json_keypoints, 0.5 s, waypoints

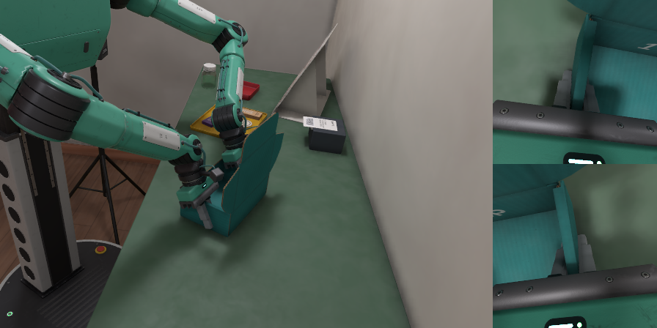R 586 54 23, 44 3 -90, 7 -100 0, 10. L 567 275 23, 45 4 -89, 8 -100 0, 11. Base. Camera 1031 -611 731, -40 74 -54, 84 53 11
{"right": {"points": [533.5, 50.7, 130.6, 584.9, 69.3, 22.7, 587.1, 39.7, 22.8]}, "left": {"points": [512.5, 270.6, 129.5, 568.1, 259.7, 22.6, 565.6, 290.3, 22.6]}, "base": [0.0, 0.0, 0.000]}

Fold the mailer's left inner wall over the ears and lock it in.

{"right": {"points": [533.4, 50.3, 130.9, 587.4, 78.0, 24.9, 591.6, 32.6, 25.0]}, "left": {"points": [509.9, 270.4, 116.7, 569.6, 252.9, 11.5, 565.5, 298.2, 11.5]}, "base": [0.0, -0.1, -0.001]}
